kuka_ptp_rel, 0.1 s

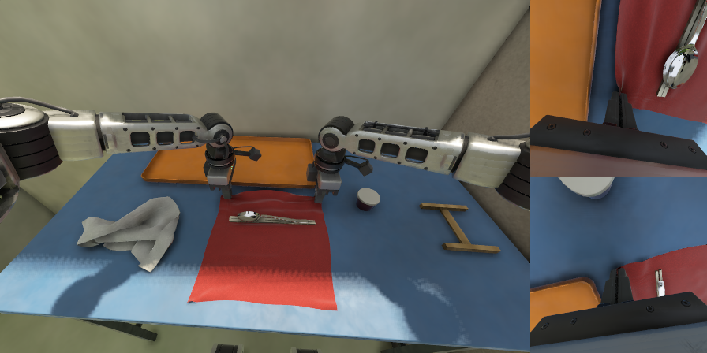R joints 78 30 -95 84 82 -79 -34, 485 -132 22, -2 0 -100, -100 2 2, 2. L joints 85 28 -104 82 -91 74 -36, 489 128 22, -2 0 -100, -100 2 2, 2. Torso joints 392. Base. Camera 121 4 467, 70 3 -71, 4 -100 0

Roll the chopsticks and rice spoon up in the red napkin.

R: PTP_REL {A1 0.97, A2 1.94, A3 0.18, A4 4.84, A5 0.13, A6 -0.99, A7 2.78}
R: GRIP(0.0)
L: PTP_REL {A1 1.29, A2 1.79, A3 0.14, A4 4.81, A5 -0.15, A6 0.87, A7 2.89}
L: GRIP(0.2)
